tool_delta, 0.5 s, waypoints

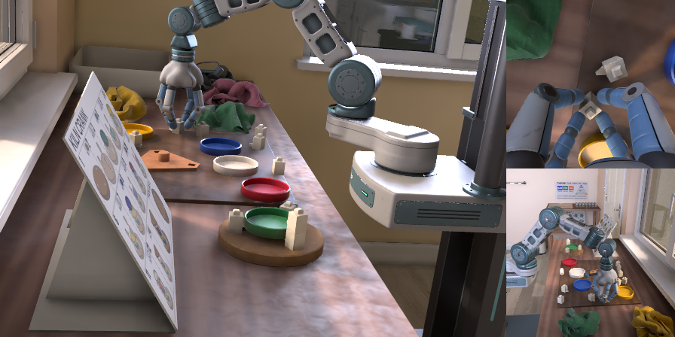R -151 467 1795, 0 100 0, -44 0 -90, 31, tips 0 -26 158, 26 0 157, 0 25 158, -25 0 158. Camera 509, 3 31 95, 100 -9 0

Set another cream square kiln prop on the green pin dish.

R500500503500500500474t500508500i491500500m500492500r508500500
